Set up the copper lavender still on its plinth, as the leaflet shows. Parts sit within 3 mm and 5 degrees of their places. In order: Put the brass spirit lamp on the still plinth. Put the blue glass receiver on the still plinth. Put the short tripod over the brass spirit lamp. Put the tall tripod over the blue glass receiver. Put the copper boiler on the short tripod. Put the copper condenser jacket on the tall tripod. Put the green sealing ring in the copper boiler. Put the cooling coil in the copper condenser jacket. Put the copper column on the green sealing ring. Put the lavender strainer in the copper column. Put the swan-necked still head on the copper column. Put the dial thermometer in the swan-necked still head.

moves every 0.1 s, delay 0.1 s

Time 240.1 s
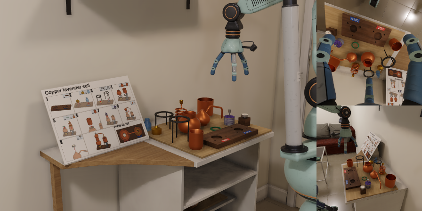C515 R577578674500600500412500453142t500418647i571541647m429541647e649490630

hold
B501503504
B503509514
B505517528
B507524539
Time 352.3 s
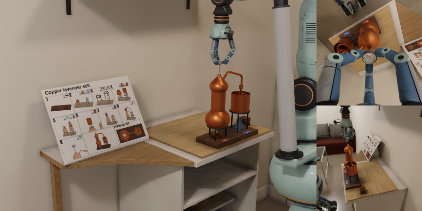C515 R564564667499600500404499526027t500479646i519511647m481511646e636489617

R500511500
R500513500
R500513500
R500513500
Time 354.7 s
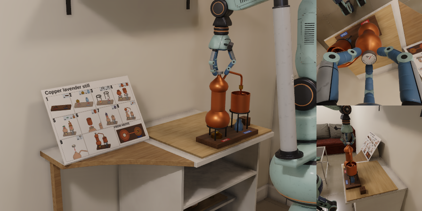C515 R564572667499600500403499526043t500470646i526514647m474514646e634489618

R509470490
R517465482500499499500i510506500m490506500
R524467475t500497500
R526473472
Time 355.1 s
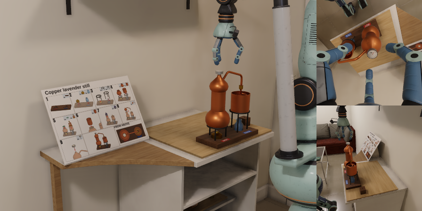C515 R570558659499600500403499525079t500452646i541524647m459524647e644489613

R522484476
R516495483
R508500492
R502500497
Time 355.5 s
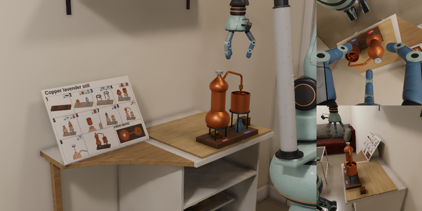C515 R577554651499600500403499525080t500452646i541524647m458524647e654491609

hold
hold
hold
hold
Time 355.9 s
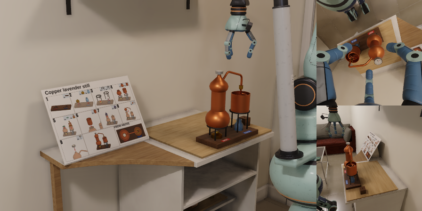C515 R577554651500600500403500525080t500452646i541524647m458524647e654491609

hold
hold
hold
hold
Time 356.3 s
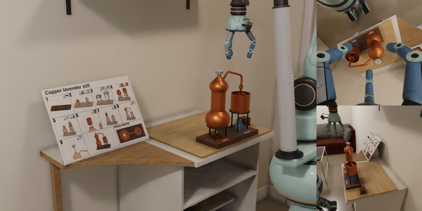C515 R577554651500600500403500525080t500452646i541524647m458524647e653491609

hold
hold
hold
hold
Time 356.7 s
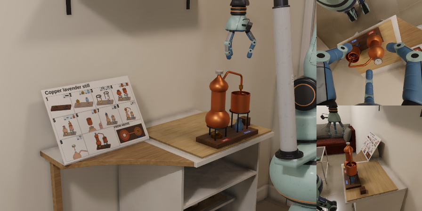C515 R577554651500600500403500525080t500452646i541524647m458524647e653491609

done
